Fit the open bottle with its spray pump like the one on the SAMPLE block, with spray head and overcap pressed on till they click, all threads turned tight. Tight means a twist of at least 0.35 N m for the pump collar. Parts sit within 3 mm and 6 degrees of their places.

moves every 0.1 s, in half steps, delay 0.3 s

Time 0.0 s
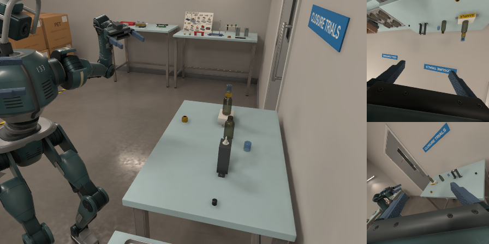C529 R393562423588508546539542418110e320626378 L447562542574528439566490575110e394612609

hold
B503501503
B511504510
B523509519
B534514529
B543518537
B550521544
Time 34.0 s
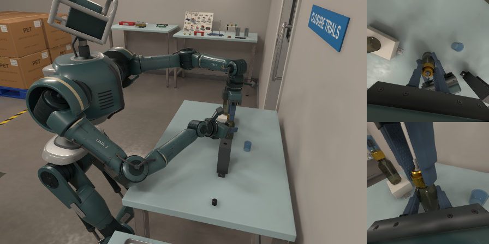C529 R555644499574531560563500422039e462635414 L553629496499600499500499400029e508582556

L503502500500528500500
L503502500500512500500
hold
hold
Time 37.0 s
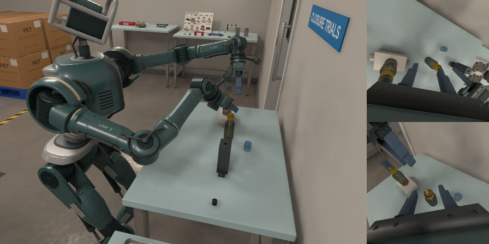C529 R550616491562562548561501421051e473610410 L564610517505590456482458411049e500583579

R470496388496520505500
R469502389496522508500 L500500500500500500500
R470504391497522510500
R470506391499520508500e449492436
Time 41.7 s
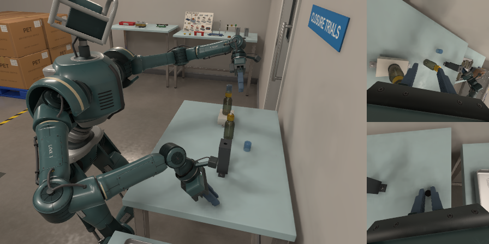C529 R526653399561580502503500400015e426618365 L567608524506582444481446418049e498586583

R500496500
R500474500
R500446503
R502424516500498500500
R506414532500494500500
R509414550500490500500
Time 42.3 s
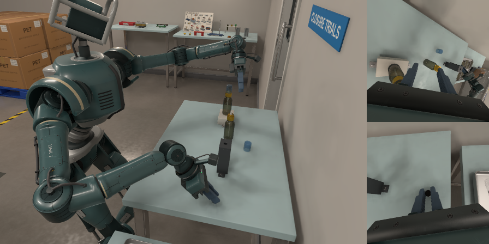C529 R526649399561580502503500400014e427617365 L567608524506582444481446418049e498586583

R513420565500486500500
R515428575500484500500
R517440581500482500500e562472531
R519454590500482500500
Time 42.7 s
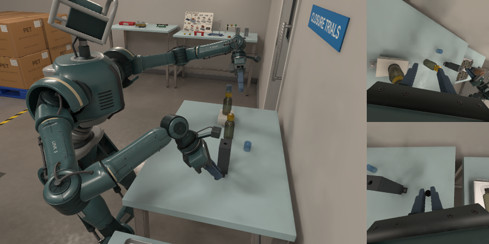C529 R529628409561579506510500400014e437611367 L567608524506582444481446418049e498586583

R519468597500480500500
R520484602500480500500
R523494602500478500500
R523498602500478500500
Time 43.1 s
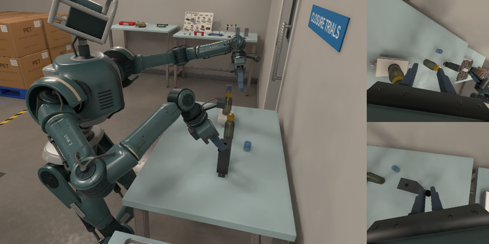C529 R532618426559580513522500402014e447607373 L567608524506582444481446418049e498586583

R521500604500478500500
R519500605500478497500
R521500604500480497500
R520500602500480500500
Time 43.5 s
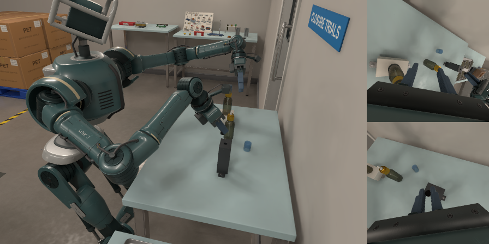C529 R537617448556580522537500407014e460605384 L567609524506582444481446418049e498586583

R520500602500478500500
R519498600502478499500
R518500593502482499500
R513500569500486500500
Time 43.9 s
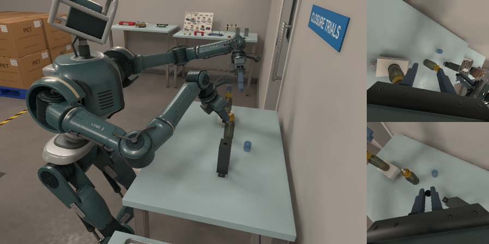C529 R543617474551580532554500416014e472603403 L567608524506582444481446418049e498586583

R507500544500490500500
R504500522
R503500510
hold
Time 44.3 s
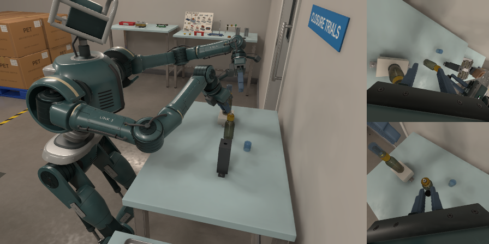C529 R546617490547580538563500422014e476601415 L567608524506582444481446418049e498586583

hold
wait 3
R501500502
R505500504
R509500506
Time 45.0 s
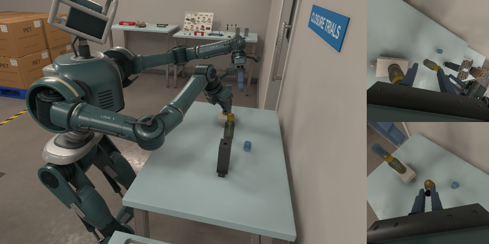C529 R546617491547579538563500422014e477600416 L567608524506582444481446418049e498586583

R510500507
R509500506
R508500507
R509500509
